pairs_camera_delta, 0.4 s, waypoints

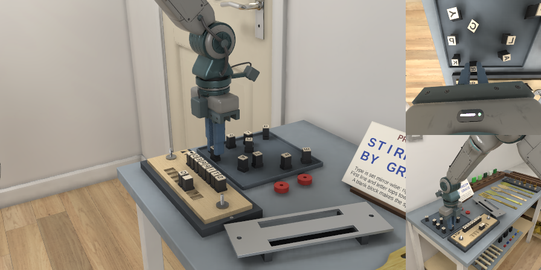R 27 24 967, 4 92 39, 52 32 -79, 14. Base. Camera 440, -5 -92 -39

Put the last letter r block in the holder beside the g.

position x=-14 y=-42 z=-38 rotation rx=-0.8 ry=-16.5 rz=-7.2 grip=-14 | base forward=+0 left=+0 turn_left=+0.0
